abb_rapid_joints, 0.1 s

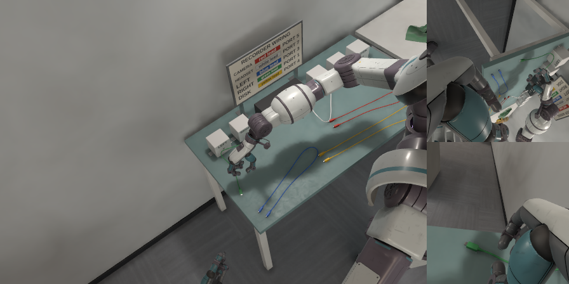R joints 59 36 -73 91 60 -41 17, 662 -1 62, -13 21 -97, 78 63 3, 11, tips 24 36 134, 26 80 135, 8 55 93. L joints 34 66 -46 71 152 -86 63, 538 433 215, -4 -91 41, -3 41 91, 11, tips 21 -36 153, 23 -80 155, 9 -54 93. Torso joints 553. Base. Camera 108 777 1560, 40 -47 -79, -88 -44 -19
T_ROB_R: MoveAbsJ [58.6,35.8,-72.9,91.4,60.1,-41.2,16.9], vmax, fine, tool0;
T_ROB_R: g_MoveTo 11.0;
T_ROB_R: Set_thumb [23.9,36.0,133.7];
T_ROB_R: Set_index [26.4,80.0,135.4];
T_ROB_R: Set_middle [8.3,54.7,92.9];
T_ROB_L: MoveAbsJ [34.3,66.2,-46.3,71.1,151.9,-86.4,62.6], vmax, fine, tool0;
T_ROB_L: g_MoveTo 11.1;
T_ROB_L: Set_thumb [21.0,-35.6,153.5];
T_ROB_L: Set_index [23.3,-80.0,155.1];
T_ROB_L: Set_middle [8.8,-54.1,92.7];
Set_torso [553.0];
Set_base [0.0,0.0,0.0];

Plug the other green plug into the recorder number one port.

T_ROB_R: MoveAbsJ [56.4,34.3,-71.6,89.7,56.7,-38.9,22.8], vmax, fine, tool0;
T_ROB_R: g_MoveTo 11.1;
T_ROB_R: Set_thumb [24.3,35.2,133.3];
T_ROB_R: Set_index [26.4,80.2,135.5];
T_ROB_R: Set_middle [8.3,54.7,93.0];
T_ROB_L: MoveAbsJ [34.2,66.1,-46.3,71.0,151.9,-86.5,62.5], vmax, fine, tool0;
T_ROB_L: g_MoveTo 10.8;
T_ROB_L: Set_thumb [21.3,-36.1,153.4];
T_ROB_L: Set_middle [8.8,-54.0,92.4];
Set_base [0.1,0.0,0.0];
